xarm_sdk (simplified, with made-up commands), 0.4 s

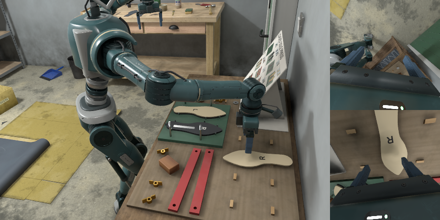R 407 -567 76, 0 1 -100, -50 -87 0, 89. L 347 322 287, 0 1 -100, 99 -12 0, 110. Base. Camera -94 -1243 730, 25 81 -53, 94 -34 -8
right.set_servo_cartesian([407.3, -566.9, 75.6, -179.7, 0.5, -29.8])
right.set_gripper_position(688)
left.set_servo_cartesian([346.6, 321.8, 286.7, -179.7, -0.3, 83.0])
left.set_gripper_position(850)
base.move(0.0, 0.0, 0.0)

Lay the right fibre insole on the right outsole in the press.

right.set_servo_cartesian([423.6, -612.5, 58.7, -180.2, 0.3, -29.2])
left.set_servo_cartesian([347.0, 321.7, 286.3, -179.7, -0.3, 83.0])
base.move(-0.2, 0.0, 0.0)
